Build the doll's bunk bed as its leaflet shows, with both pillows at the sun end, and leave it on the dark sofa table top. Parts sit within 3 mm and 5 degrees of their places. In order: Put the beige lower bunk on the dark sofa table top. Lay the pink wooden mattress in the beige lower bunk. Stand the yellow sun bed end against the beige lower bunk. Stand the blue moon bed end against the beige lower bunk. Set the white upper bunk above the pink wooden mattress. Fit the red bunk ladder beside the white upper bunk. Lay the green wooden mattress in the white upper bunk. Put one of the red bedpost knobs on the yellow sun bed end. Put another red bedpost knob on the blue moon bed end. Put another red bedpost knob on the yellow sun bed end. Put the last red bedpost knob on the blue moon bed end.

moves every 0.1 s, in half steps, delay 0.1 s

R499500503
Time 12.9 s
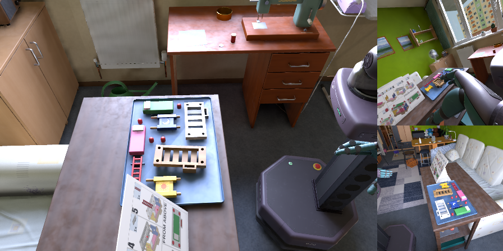C550 R605654341415537463454478586096t515488623i521606624m504606625r487607622l472604602e639564361

B504500502
B515499507
B530497515
B544496522
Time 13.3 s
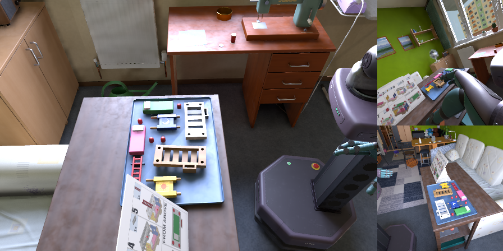C550 R603654341415537462453478585096t515488623i521606624m504606625r487607622l472604602e637564361

B555496527
B561496530
B562496531
B559496530
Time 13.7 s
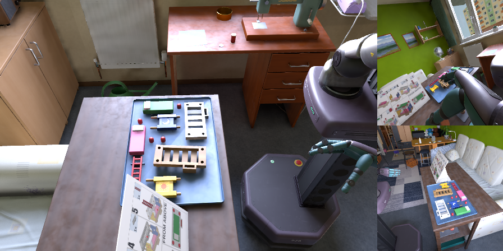C550 R586654341418537456446478581096t515488623i521606624m504606625r487607622l472604602e620564364

R503498501 B553497526
B542497521
B529498514
B514499507
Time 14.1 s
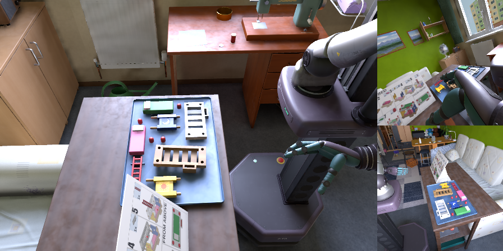C550 R571654340422537450440478577096t515488623i521606624m504606625r487607622l472604602e603564365

hold
hold
hold
hold
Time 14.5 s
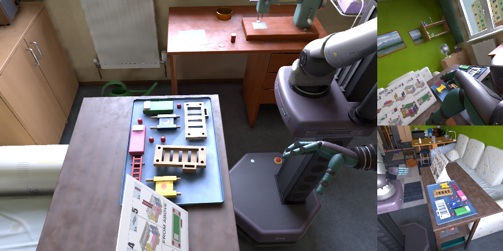C550 R571654339422537449440478577096t515488623i521606624m504606625r487607622l472604602e600564365

hold
hold
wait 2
Ri499500500m500496500
Ri497500500m500476497r500484501l500495502
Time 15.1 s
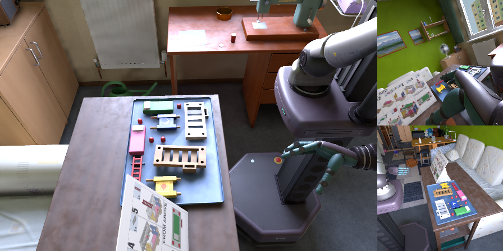C550 R570654339422537449440478577096t515488623i521606624m504606625r487607622l472604602e600564365

Ri496500500m501449480r500456492l502471507
Ri495500500m502445456r502438465l506442491
Rm502466457r503453448l507442463
Rm501488474r502479458l505467455
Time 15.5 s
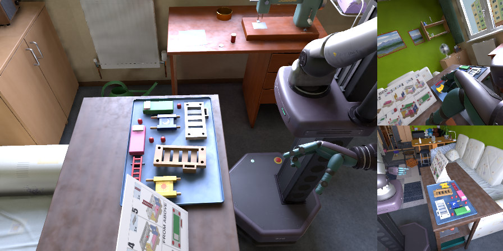C550 R570654339422537449440478577077t515488623i517605624m505555605r488561612l474572608e600564365

Rm501497492
Rm500499495l500500490
Rr500500498l501500498
Rr500500498l501500498
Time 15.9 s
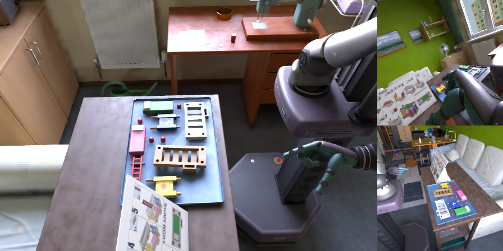C550 R570654339422537449440478577072t515488623i515605624m506543577r490540570l478539564e600564365

Rm500500499r500500498
Rr500500498l500500498
R492502503496502498500r500500498l500500498
R477512506487508492500
R455522509476518482500
